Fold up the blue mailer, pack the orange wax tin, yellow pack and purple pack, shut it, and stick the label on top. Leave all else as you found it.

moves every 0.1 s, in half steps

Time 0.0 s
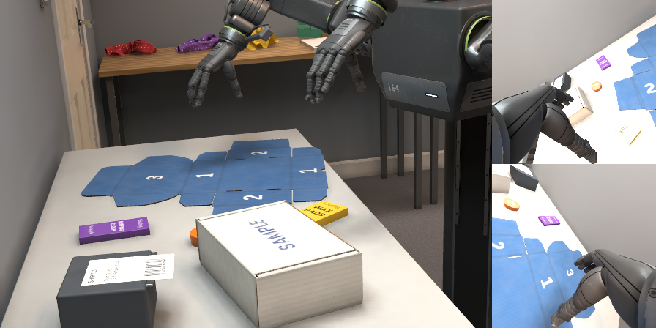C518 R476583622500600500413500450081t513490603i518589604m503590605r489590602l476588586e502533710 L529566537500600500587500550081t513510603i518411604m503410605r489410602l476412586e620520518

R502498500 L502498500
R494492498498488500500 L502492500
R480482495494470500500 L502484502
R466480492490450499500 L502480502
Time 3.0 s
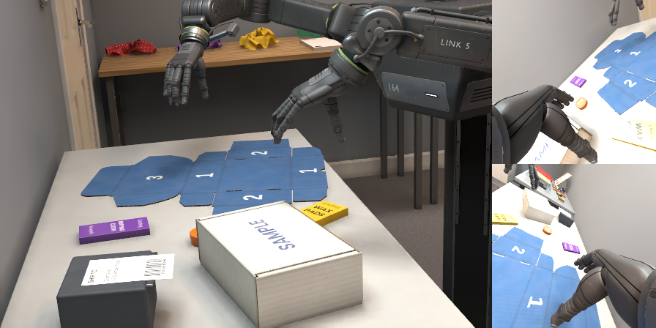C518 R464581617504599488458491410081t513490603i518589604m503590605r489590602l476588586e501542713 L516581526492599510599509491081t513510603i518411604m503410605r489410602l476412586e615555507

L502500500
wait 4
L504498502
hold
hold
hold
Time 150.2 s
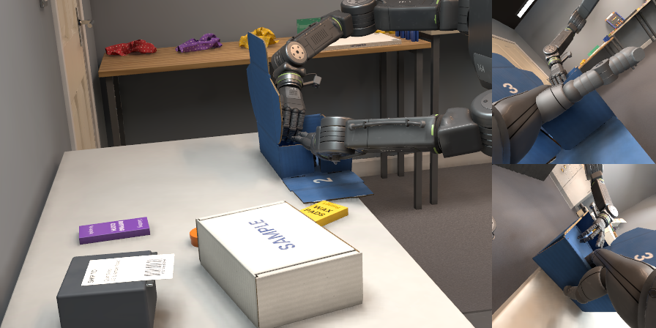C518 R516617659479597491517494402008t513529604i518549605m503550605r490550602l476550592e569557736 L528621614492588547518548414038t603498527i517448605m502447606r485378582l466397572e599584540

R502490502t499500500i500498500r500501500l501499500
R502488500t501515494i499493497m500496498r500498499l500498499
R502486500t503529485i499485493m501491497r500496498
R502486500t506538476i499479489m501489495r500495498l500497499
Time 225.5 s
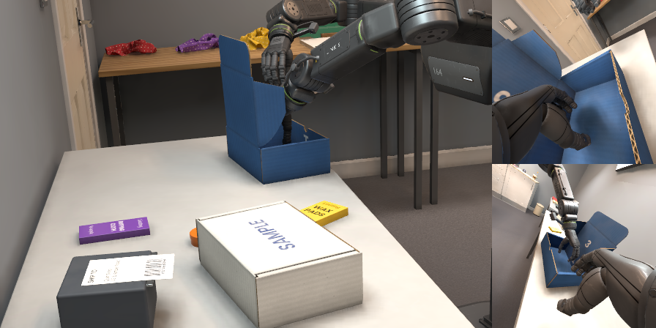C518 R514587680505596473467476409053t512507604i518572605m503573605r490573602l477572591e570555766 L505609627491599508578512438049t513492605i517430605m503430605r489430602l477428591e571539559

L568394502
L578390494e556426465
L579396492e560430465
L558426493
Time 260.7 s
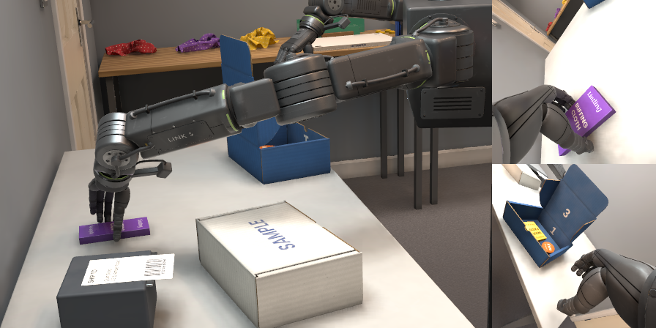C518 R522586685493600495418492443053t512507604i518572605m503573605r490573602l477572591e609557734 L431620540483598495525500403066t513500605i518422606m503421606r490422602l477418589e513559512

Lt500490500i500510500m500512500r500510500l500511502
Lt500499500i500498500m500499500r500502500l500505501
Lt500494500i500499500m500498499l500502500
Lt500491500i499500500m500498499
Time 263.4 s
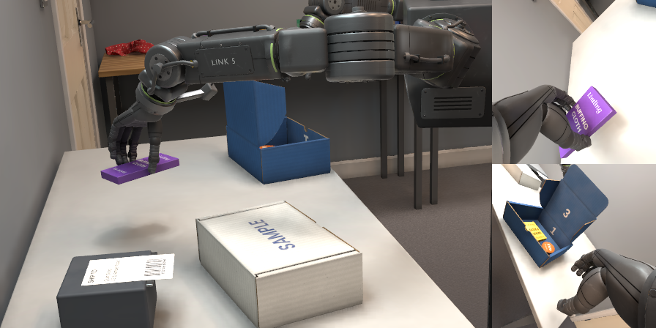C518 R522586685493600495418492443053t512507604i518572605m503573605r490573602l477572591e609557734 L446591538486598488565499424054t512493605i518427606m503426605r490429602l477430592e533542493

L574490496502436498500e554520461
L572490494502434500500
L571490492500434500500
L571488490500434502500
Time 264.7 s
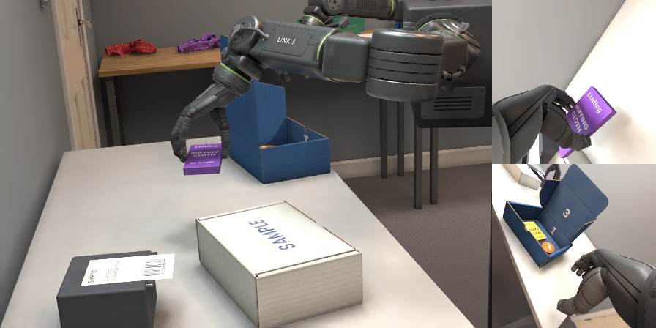C518 R522586685493600495418492443053t512507604i518572605m503573605r490573602l477572591e609557734 L473588535500598483600500500054t512493605i518427606m503426605r490429602l477430592e546548485

B499496502
B496488505
B493478510
B491469513
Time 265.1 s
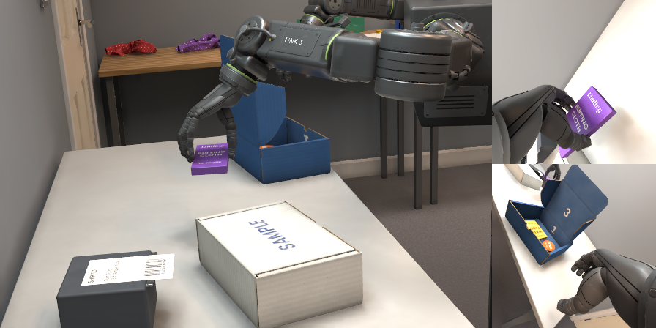C518 R523586688493600496419492442053t512507604i518572605m503573605r490573602l477572591e609557738 L477588538501599483600500501054t512493605i518427606m503426605r490429602l477430592e550548488

B489461517
B487454520
B485448524
B483442526
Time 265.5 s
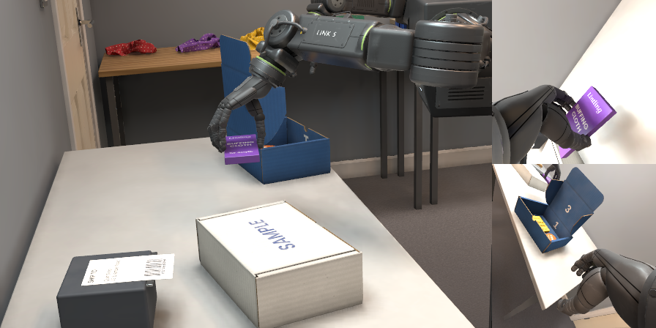C518 R527586700494600495422492438053t512507604i518572605m503573605r490573602l477572591e610557755 L488588547501598483600500506054t512493605i518427606m503426605r490429602l477430592e565547502

B482437528
B481433529
B481431531
B480430531
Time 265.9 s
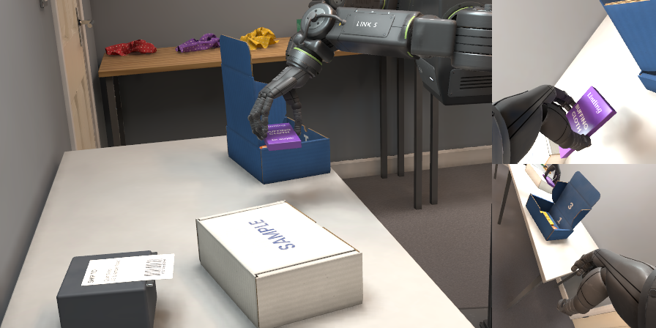C518 R531586722494600494429492430053t512507604i518572605m503573605r490573602l477572591e609557781 L508588566503598483599500516054t512493605i518427606m503426605r490429602l477430592e585548525

B480430531
B480431531
B481433530
B482436528
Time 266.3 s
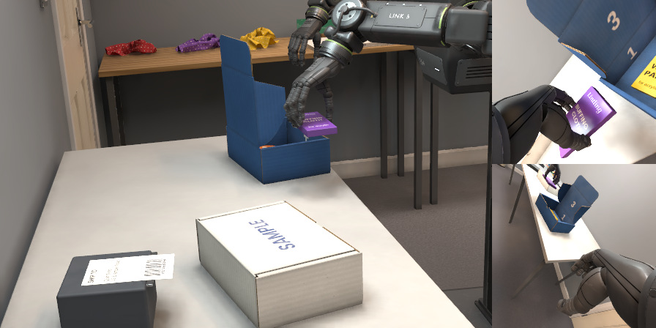C518 R534586742494600494435492424053t512507604i518572605m503573605r490573602l477572591e606557808 L524588584504598483597500525054t512493605i518427606m503426605r490429602l477430592e605547550

B484441526
Lt501492500r500501500 B485447524
B487454521
B488461518
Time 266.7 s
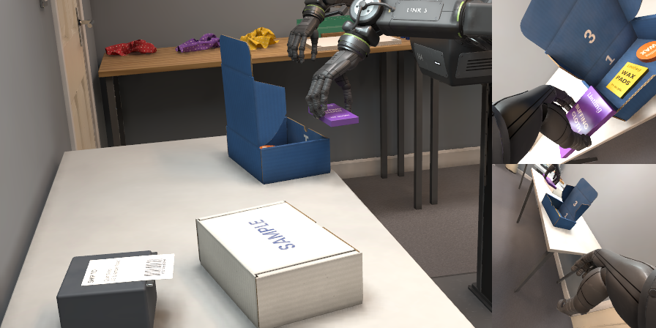C518 R534586757495600493440492420053t512507604i518572605m503573605r490573602l477572591e601557828 L535588599506598483595500531054t513493605i518427606m503426605r490429602l477430592e619547572

B491469514
B493478510
B496487506
hold
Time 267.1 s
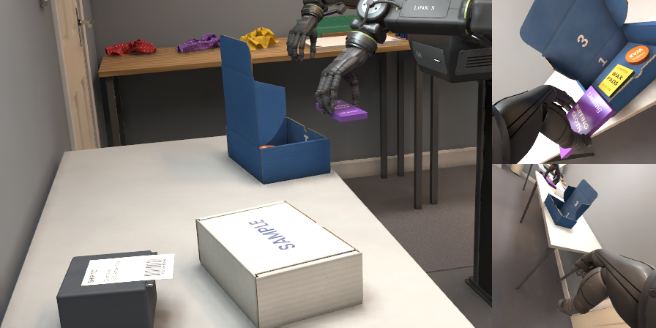C518 R534586763495600493442491419053t512507604i518572605m503573605r490573602l477572591e599557837 L539588605506598483594500533054t513493605i518427606m503427605r490429602l477430592e624548582

hold
hold
hold
hold
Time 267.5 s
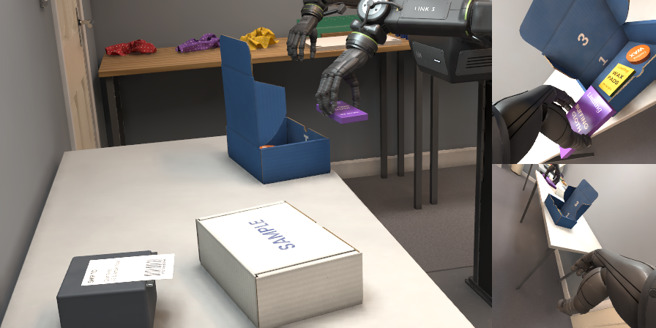C518 R534586762495600493442492419053t512507604i518572605m503573605r490573602l477572591e599557838 L539588605506598484594500533054t513493605i518427606m503427605r490429602l477430592e624547582

hold
hold
hold
L484464467509496474500
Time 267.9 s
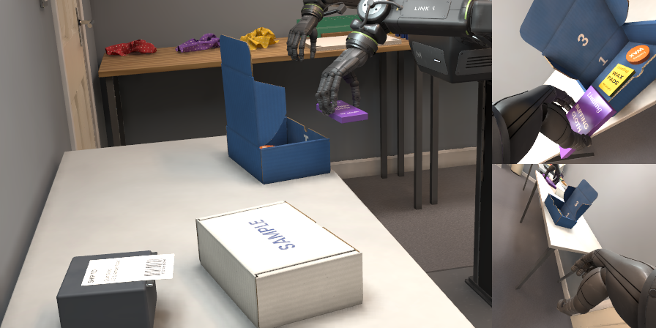C518 R534586762495600493442492419053t512507604i518572605m503573605r490573602l477572591e599557838 L539588605506598484594500533054t513493605i518427606m503427605r490429602l477430592e625547582

L467436448516492455500t499492500r500501500e435410527
L461446488516492457500e420396536
L467484554509494474500e426412538
L478524613e426446536
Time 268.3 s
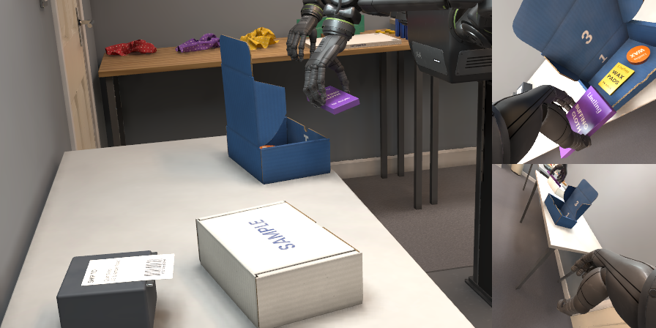C518 R534586762495600493442492419053t512507604i518572605m503573605r490573602l477572591e599557838 L533582605528596492590477536054t512493605i518427606m503426606r490430602l477430592e614534586

L477546631500500500500e420462538
L447548603495502512500
L409544563493504524500
L376538530490506536500
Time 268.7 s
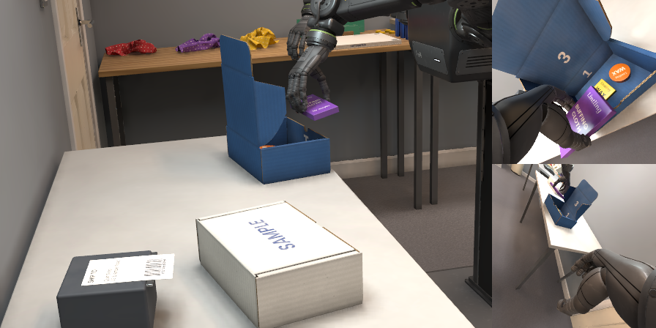C518 R534586762495600493442492419053t512507604i518572605m503573605r490573602l477572591e599556838 L523589621522597489592483536054t512493605i518427606m503426606r490430602l477430592e600529593

L367534509488508539500
L402522503490508532500
hold
L484502499
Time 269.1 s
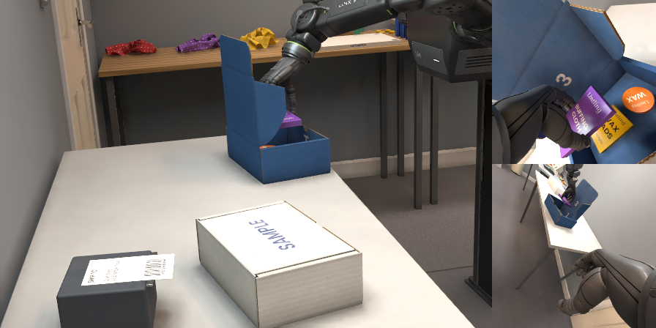C518 R534586762495600493442492419053t512507604i518572605m503573605r490573602l477572591e599557838 L507593622507598483594499533054t512493605i518427606m503426606r490430602l477430592e590531598

L498500498500500504500
hold
hold
L500544498e490532495
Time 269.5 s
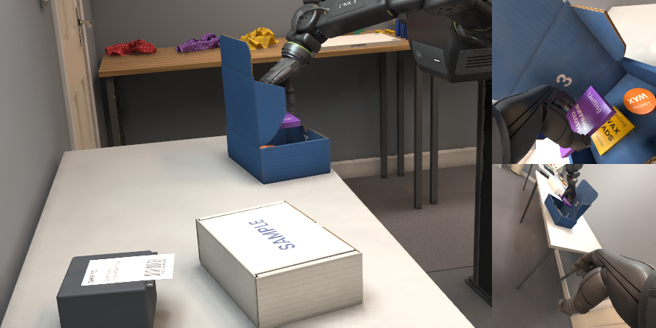C518 R534586762495600493442492419053t512507604i518572605m503573605r490573602l477572591e599556838 L507593621506598484594500533054t512493605i518427606m503426606r490430602l477430592e590531597

L498586496e482556493
L500610496
L500602496
L502578498
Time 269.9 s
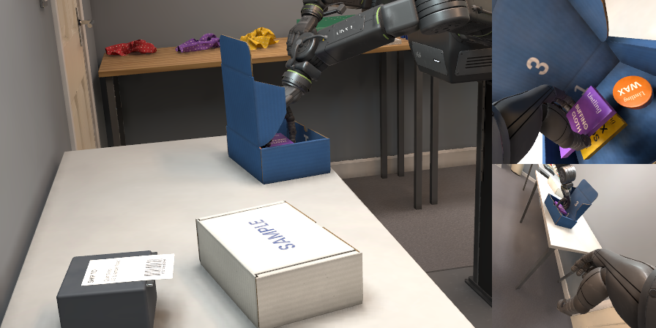C518 R534586762495600493442492419053t512507604i518572605m503573605r490573602l477572591e599557838 L506610621506598483594500533054t512493605i518427606m503426606r490430602l477430592e587540597

L504554500
L502530500t501492500r500501500
L502514500
hold
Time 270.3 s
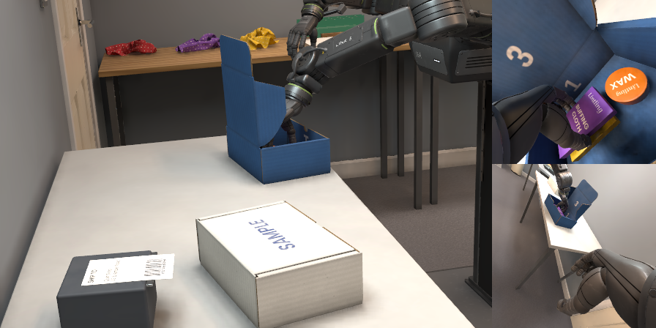C518 R534586762495600493442492419053t512507604i518572605m503573605r490573602l477572591e599557838 L506615621506598483594500533054t513493605i518427606m503426606r489430602l477430592e585544597

hold
R492502456496502504500 Lt500494500i500503500m500503500
R484504413492504508500 Lt500498500i500501500m500501500
R478506377487506511500 Lt500501500i500499500m500499500r500499500
R475506367485506513500 Lt500502500i500499500m500499500r500498500l500498500
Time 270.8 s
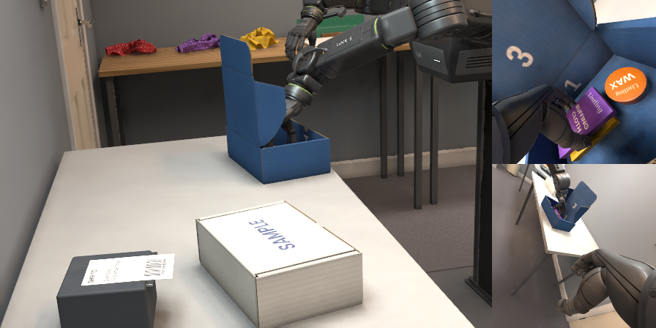C518 R531586752492599490441487420053t512507604i518572605m503573605r490573602l477572591e590555836 L506615621506598483594500533055t513494605i518427606m503426606r489430602l477430592e585544597

R477504363483506513500 Lt500502500i500498500m500498500r500497500
R477504363483506513500 L502498500t500502500i500497500m500497500r500496500
R477506363483506513500e378486426 L502484500t500506500i500494500m500493500r500492500l500494499
R475506363483506513500e380496418 L502464500t500508500i500493500m500493500r500486500l500490497
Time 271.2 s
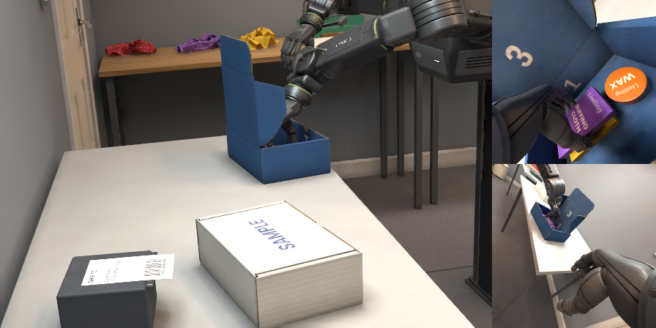C518 R527587729485597483439477424053t512507604i518572605m503573605r490573602l477572591e571553826 L506615621506598483594500533062t513497605i518423606m503422606r489426602l477427592e586544597

R475506363483506513500e385502406 L502424500r500490500l500491497
R477504363483506513500 L504388500502502502500l500494497e524454495
R477504363483506515500 L506364504504510508500e541450488
R477506365483506515500 L511358511505522514500e555458479
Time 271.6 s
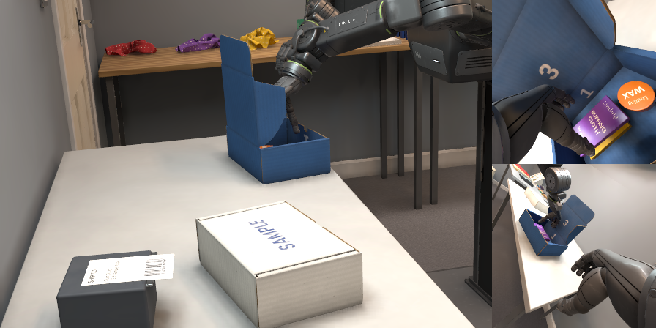C518 R522589707478594475439467428053t512507604i518572605m503573605r490573602l477572591e552553810 L506600621504599484595501532074t513504605i518417606m503417606r489416602l477419589e590537596

R475506365483506515500 L517364515509536524500e572476468
R475506365483506513500 L519368519512548531500e582492460
R475506365483506513500 L521372521514554537500e584504460
R477506371483506513500 L521372523514556539500
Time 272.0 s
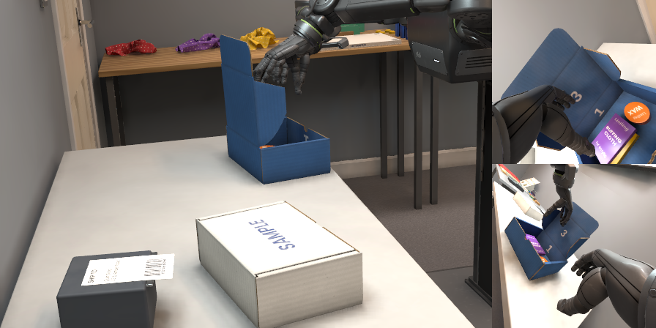C518 R518590684470590468440456433053t512507604i518572605m503573605r490573602l477572591e541559790 L508578624486599491598515509074t513504605i518417606m503417606r489416602l478419589e602534590

R483504407 L521372523514556539500
L521378521514554537500
R497500486496502504500 L515412517511538527500
L509450511
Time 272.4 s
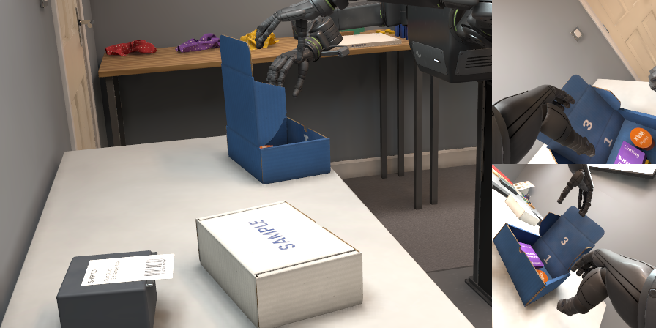C518 R515590672466587464440451437053t512507604i518572605m503573605r490573602l477572591e537563779 L511558628465594506592535482074t513504605i518417606m503417606r489416602l477419589e613537586

hold
L500496502502502502500
hold
hold
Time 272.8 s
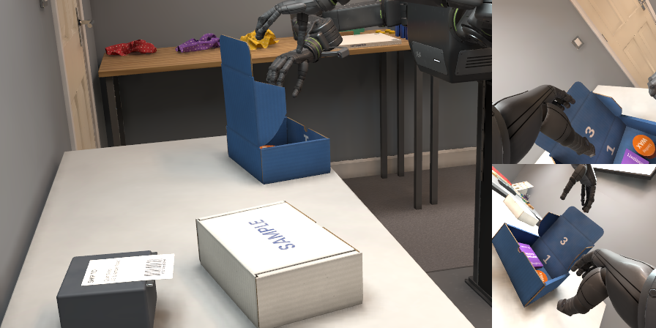C518 R515590672466587464440450437053t512507604i518572605m503573605r490573602l477572591e537564779 L511556628463593508590538480074t513504605i518417606m503417606r489416602l477419589e614538585

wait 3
R502498504 L502500504
hold
hold
L502498504
hold
hold
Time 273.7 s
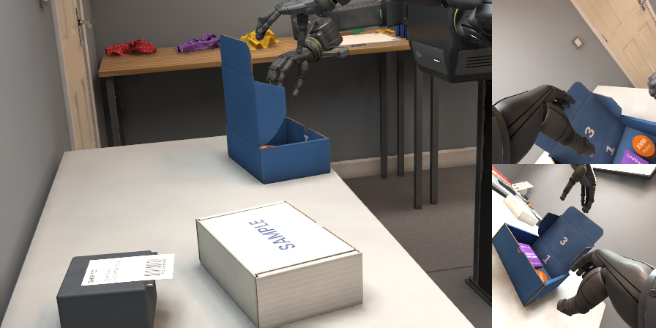C518 R515590672466587464440450437053t512507604i518572605m503573605r490573602l477572591e538564779 L511556628463593508590538480074t513504605i518417606m503417606r489416602l477418589e614538585

Rt515486499i499503501m500514500r500511500l501506499
Rt516480497i500516497m500518499r499517498l499515495
Rt516476495i501517497m501518499r498517497l497514494
Rt515479491i503517496m501518496r498517495l496507497
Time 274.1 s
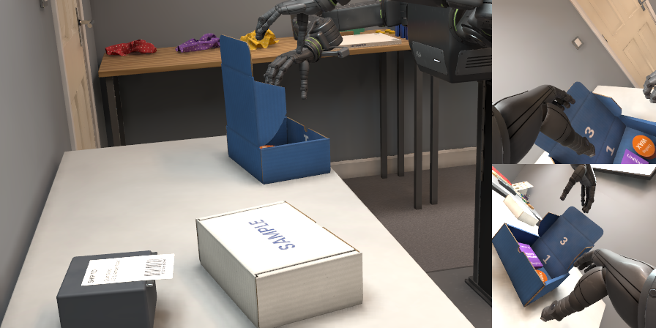C518 R515590672466587464440450437081t529486601i518587603m503591605r489589600l476585587e538564779 L511556628463593508590538480074t513504605i518417606m503417606r489416602l477418589e614538585

Rt514484489i503517494m501518494r498517494l496505497
Rt517491490i502516493m500517494r498516492l497505497
Rt516493490i501515492m500517492r498516491
Rt513498493i501513492m500512494r499513492l499505496
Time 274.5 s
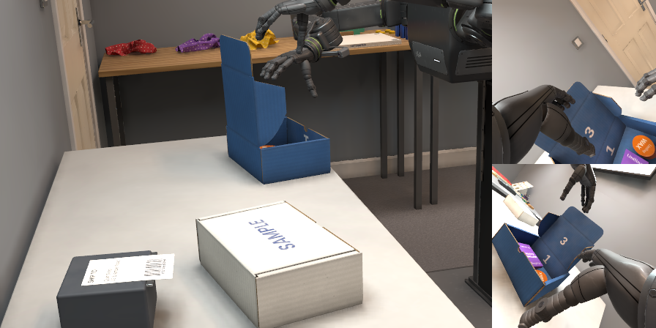C518 R515590672466587464440450437081t546475591i521604596m504610598r487607592l473588586e538564779 L511556628463593508590538480074t513504605i518417606m503417606r489416602l477418589e614538585

Rt515500492i501510492m500510494r499509494l499505496
Rt515502492i501507494m500507496r499507495
Rt514502491i501506494m500506496r499506495l498505496
Rt515503489i501506494m500505497l498505496
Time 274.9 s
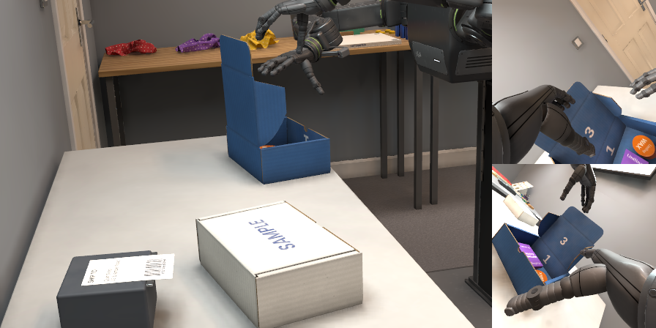C518 R515590672466587464440450437081t564477582i522613589m504621592r485618585l472591584e538564779 L511556628463593508590538480074t513504605i518417606m503417606r489416602l477418589e614538585

Rt514503489i501505494m500505497r500503497l498505496
Rt511503491i500505494m500504497l498505496
Rt510503490i500505494m500504496l498505496 L488478501t500497500i500504500m500504500r500506500l500505502
Rt511503487i500505494m500503497l499505496 L464444498
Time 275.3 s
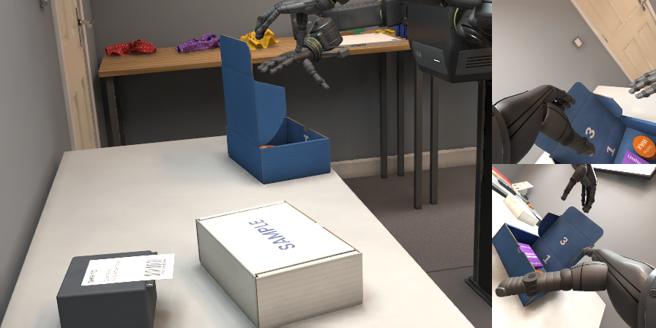C518 R515590672466587464440450437081t581481569i522617586m504627587r485621582l470597579e538564779 L510555628463593508590538480071t513502605i518420606m503419606r489419602l477421590e613537585

Rt511505486i501505494l499504495 L442410495m500504500r500506500l500505502e444448533
Rt510505486i501505494l499504495 L430392492t500498500i500503500m500504500r500505500e434440543
R507498482t509504485l498504495 L416404494t500498500i500503500m500504500e423446550
R519496443t507505487i500502497 L396438495t500498500i500503500e407464557
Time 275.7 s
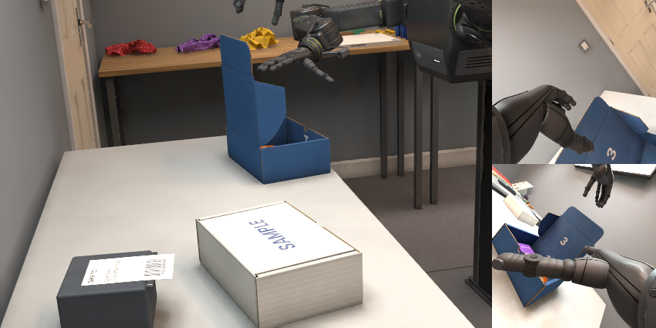C518 R515590671465587464440450437081t594491554i523622580m504628586r485621582l469599577e537564778 L498539627464593508591537480063t513500605i518424606m503424606r489425602l478425592e604529591

R523494407t507506484l498504495 L378474492t500498500i500502500m500502500e395482565
R514488389t505504482l499504495 L367498483t500498500e384496574
R500484390t505505484l499504495 L379514480
R493480394t503506486l499504495 L405528481t500498500
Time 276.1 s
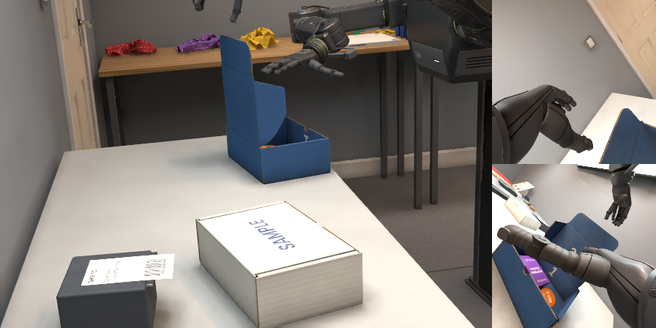C518 R517589655466587464440450437081t601497536i522620583m504628586r485621582l469602574e536563762 L479538624464593509591537480060t513498605i518425606m503425606r489425602l478425592e586527602

R491478395t502503490 L441542487i500501500m500501500
R491476395l499502497e513482397 L474554495t500484500i500509500m500505499
R493480411e515482413 L496552498t500499500i500500499m500500499
R497486446e511490446 L504534500t500488499i500506500m500504499e505514490
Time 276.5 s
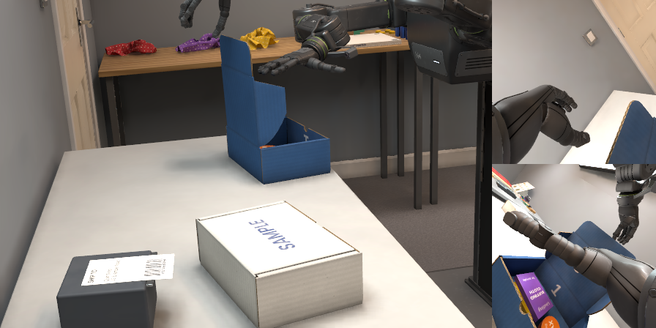C518 R515586637466587464440451437081t603502527i522620583m504628586r485621582l468603572e537561745 L472547622463593509590538480049t513490605i518429605m503427605r489425602l478425592e580531605

Lt500507499i500495500m500497500
hold
hold
hold
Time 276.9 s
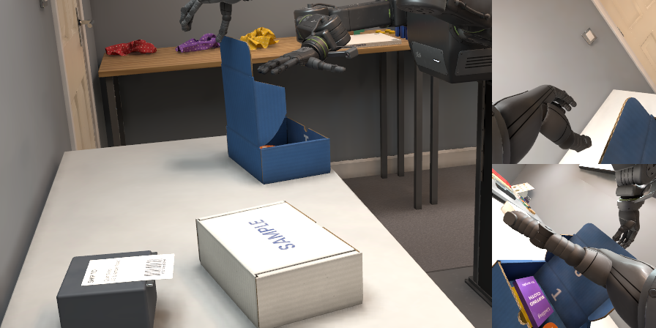C518 R515585635466587464440450437081t603502527i522620583m504628586r485621582l468603572e538561742 L472548623463593508590538480057t513495605i518425606m503425605r489425602l478425592e581532604

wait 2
R502498502
R502498502 L504496502
hold
R502500500
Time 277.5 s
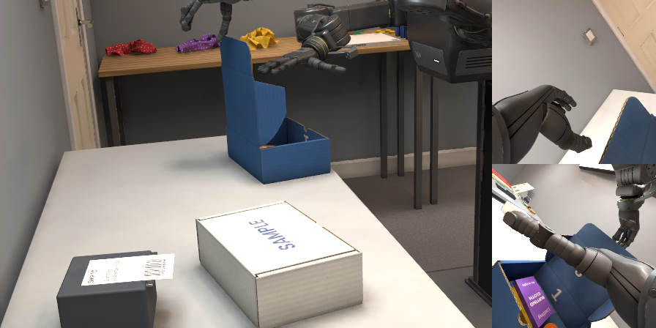C518 R515585635466587464440450437081t603502527i522620583m504628586r485621582l468603572e538561742 L472548622463593508590538480058t513495604i518425606m503425605r489425602l478425592e581532604

hold
hold
hold
R490498499 L508500504
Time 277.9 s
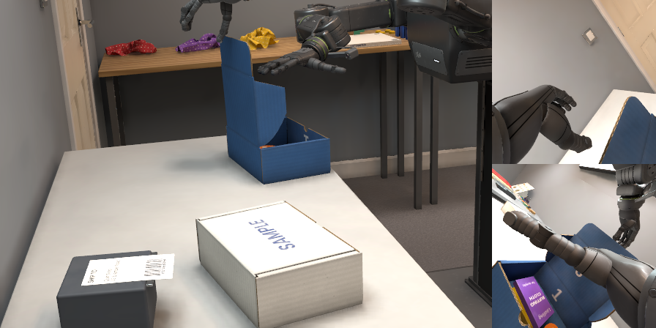C518 R515585635466587464440450437081t603502527i522620582m504628586r485621582l468604572e538561742 L472548622463593508590538480058t513495604i518425606m503425605r489425602l478425592e581532604

R480498495 L516502507
R470498492 L520504509
R470496490 L523504511
R478498495 L535504514
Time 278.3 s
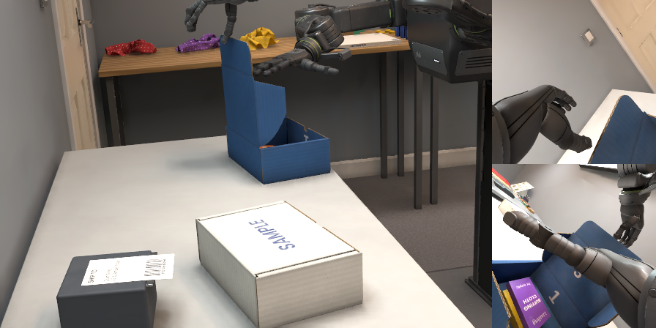C518 R511585633466587464440450437081t603502527i522620582m504628586r485621582l468604571e538561740 L474548623463593508590538480058t513495604i518425606m503425605r489425602l478425592e583531602

R488498497 L549504519
L557504523
R502500502 L557504523
L547504518t500501500
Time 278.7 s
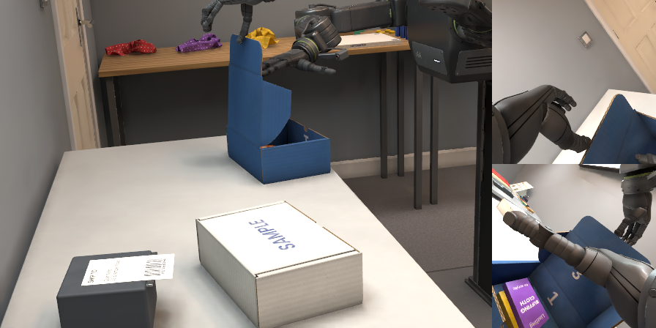C518 R509585633466587464440450437081t603502527i522620582m504628586r485621582l468604571e539561740 L482549626463592508590538480058t513495604i518425606m503425605r489425602l478425592e590531598

R504502504 L535506514
R504504504 L527508511
L523510511e514496493
R502504502 L523512511
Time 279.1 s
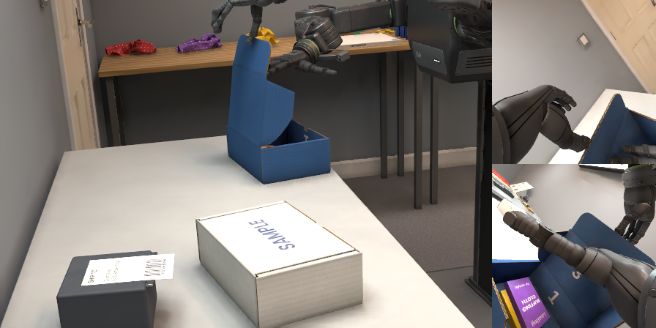C518 R510586633465586463441450437081t603502527i522620582m504628586r486622582l468604571e539561740 L488551628463593508590538480056t512494605i518425606m503425605r489425602l478425592e594531595

R502504502r498500500 L523512511t501503500
R502506502 L523516511
R502506502r497500501 L524518509t502504500
R502506502r496499502 L522518509t503505500
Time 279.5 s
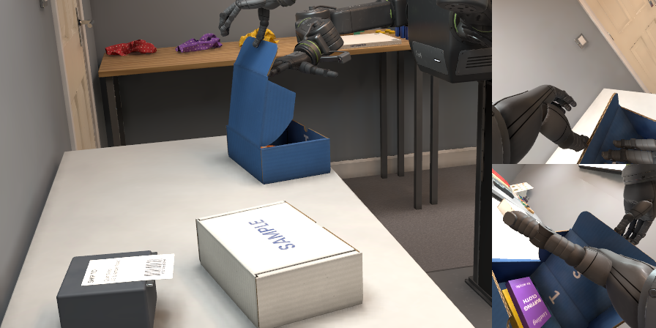C518 R510587633465586463441449438081t603502527i522621582m504628586r486622581l468604571e539562740 L491552629463593508590538480055t511493605i518425606m503425605r489425602l478425592e597531594

R500506502 L522520509
R500506502r496497503 L520522509t503507500
R500506504r495500499 L520522507t504508499
R500506504r495504493 L518522505500500496500t504509499
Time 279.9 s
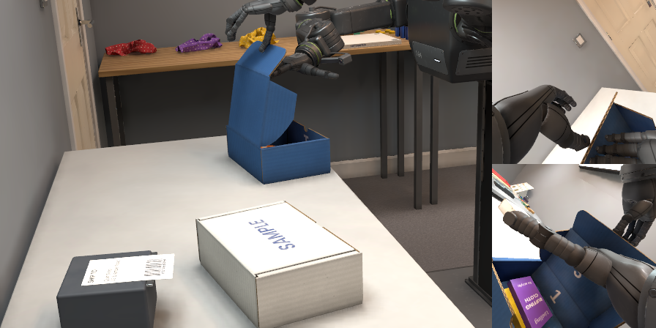C518 R511588633465586463441449437081t603502527i522621581m504628586r485620584l468604571e539563740 L494556630463593508590538480055t512492605i518425606m503425605r489425602l478425592e600532592

R500506504r495505494 L516520503498500492500t504509499
R500506504r496505493 L514520501499500488500t504510499
R500504504r496504493 L512518501497500488500t503512499
R500504504r497504493 L512520501497500488500
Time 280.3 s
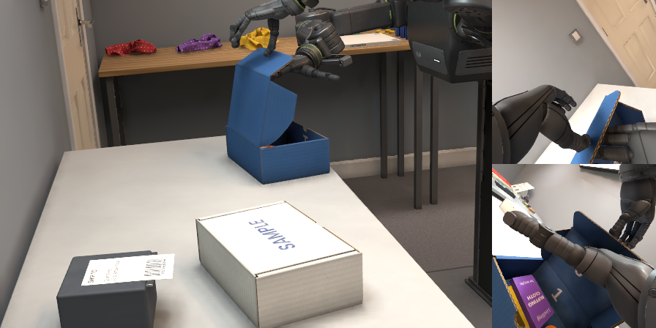C518 R511589633465586463441449437081t603502527i522621581m504628586r485623580l468604571e539563740 L496559630469595507592532479055t514492604i518425606m503425605r489425602l478425592e600532591

R500504504r497503494 L508522502497500488500t502513500
R500504504r497501498 L506524502497500488500t501513499
R500504502r497499501 L504524502497500488500
Rr497495507 L504518502
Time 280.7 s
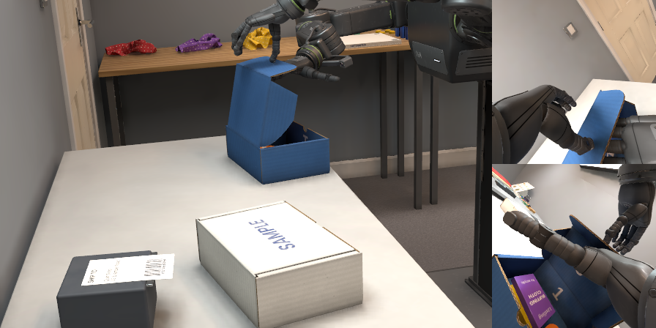C518 R512589633465586463441449437081t603502527i522621581m504628586r485624578l468604571e539564740 L497562630475597506594525479061t515499604i518425606m503425605r489425602l478425592e599532592

Rr497495507 Lt499508499
Rr497495507
Rr499495506 Lt498503500
Rr500498503 Lt497501500
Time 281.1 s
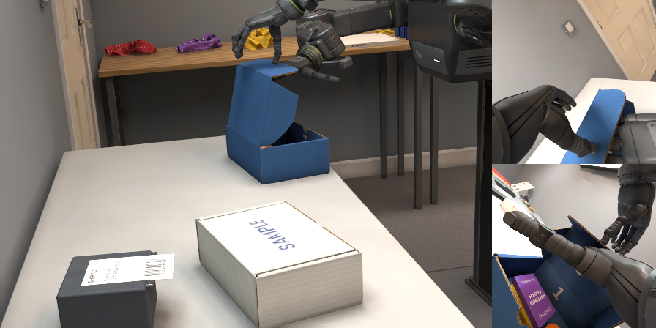C518 R511590633465586463441449437081t603502527i522621581m504628586r483618587l468604571e539564740 L498563630477597505595524479065t515502604i518425606m503425605r489425602l478425592e598532592

Rr502501499 Lt497499500
Rm499501500r502504496 Lt497497499
R504500506m498501500r501504495 Lt497496499
R521502525r500504495 Lt497496500
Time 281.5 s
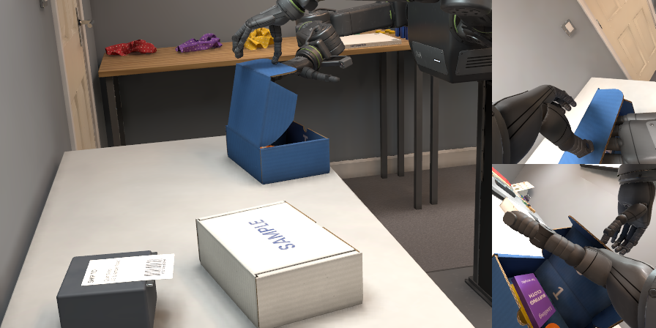C518 R512590634465586464441450437081t603502527i522621581m503630585r485620584l468604571e539564740 L498563630477597505595524479062t513500603i518425606m503425605r489425602l478425592e598532592

R542506546m500499500r500503496e490502540 Lt497496500
R557508563r500503496 Lt498496500
R563510569m501501499 Lt498495500
R566522572504500496500m501503496
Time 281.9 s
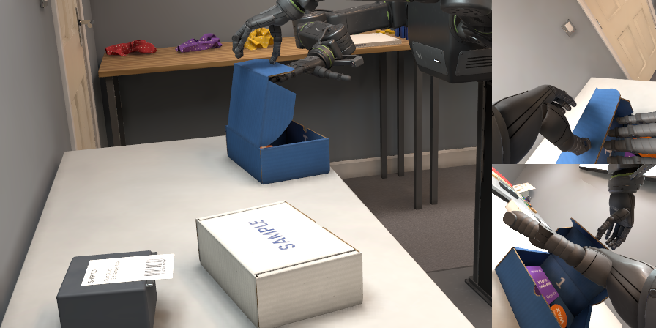C518 R520591643465586463441449438081t603502527i522621581m503628587r485621584l468604571e537565748 L498563630477597505595524479058t511496604i518425606m503425605r489425602l478425592e598532592

R568538572508500492500 Lt500497500
R570556574513500489500m500502498e498522548
R568572572513502489500m500502497e500524542 Lt501498501
R546588544511502491500m500502498
